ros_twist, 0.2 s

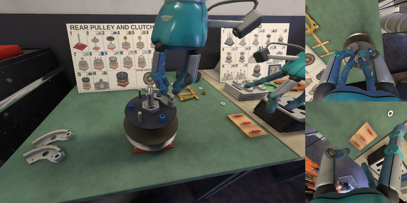R 294 -350 109, -4 1 -100, 1 -100 -1, 43, tips 0 -29 123, 94 0 110, 0 28 123, -96 0 108. L 343 -83 165, 2 3 -100, -92 -40 -3, 16, tips 0 15 123, 15 0 123, 0 -15 123, -14 0 123. Base. Head -9 38. Camera 162 -14 271, 78 -13 -62, -16 -99 0

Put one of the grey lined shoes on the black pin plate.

right_twist: {linear: {x: 0.000, y: 0.000, z: 0.000}, angular: {x: 0.00, y: 0.00, z: 0.00}}
right_gripper: {position: 0.044}
right_thumb: {thumb_x: 0.000, thumb_y: 0.000, thumb_z: 0.000}
right_index: {index_x: 0.000, index_y: 0.000, index_z: 0.000}
right_middle: {middle_x: 0.000, middle_y: 0.000, middle_z: 0.000}
right_ring: {ring_x: 0.000, ring_y: 0.000, ring_z: 0.000}
left_twist: {linear: {x: -0.012, y: 0.126, z: 0.052}, angular: {x: 0.00, y: 0.00, z: 0.24}}
left_gripper: {position: 0.017}
left_thumb: {thumb_x: 0.000, thumb_y: 0.000, thumb_z: 0.000}
left_index: {index_x: 0.006, index_y: 0.000, index_z: 0.001}
left_middle: {middle_x: 0.000, middle_y: 0.000, middle_z: 0.000}
left_ring: {ring_x: 0.000, ring_y: 0.000, ring_z: 0.000}
cmd_vel: {linear: {x: 0.000, y: 0.000}, angular: {z: 0.00}}
head: {pan: 0.00, tilt: 0.00}
